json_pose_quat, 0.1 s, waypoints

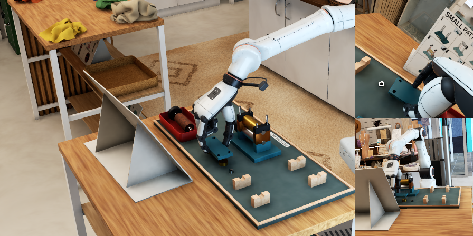R 698 154 65, 0 1 -100, 95 30 0, 27, tips 22 33 177, 21 100 178, 9 62 94, -14 58 84, -30 58 76. Camera 970 1722 994, -9 -88 -46, -99 14 -8
{"arm": {"position": [0.698, 0.154, 0.065], "rotation": [0.003, -0.592, -0.806, -0.003], "gripper": 0.027, "thumb": [0.022, 0.033, 0.177], "index": [0.021, 0.100, 0.178], "middle": [0.009, 0.062, 0.094], "ring": [-0.014, 0.058, 0.084], "little": [-0.030, 0.058, 0.076]}}

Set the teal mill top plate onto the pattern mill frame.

{"arm": {"position": [0.694, 0.153, 0.117], "rotation": [0.002, -0.596, -0.803, -0.004], "gripper": 0.012, "thumb": [0.023, 0.055, 0.172], "index": [0.025, 0.079, 0.173], "middle": [0.009, 0.061, 0.091], "ring": [-0.014, 0.059, 0.082], "little": [-0.030, 0.059, 0.073]}}
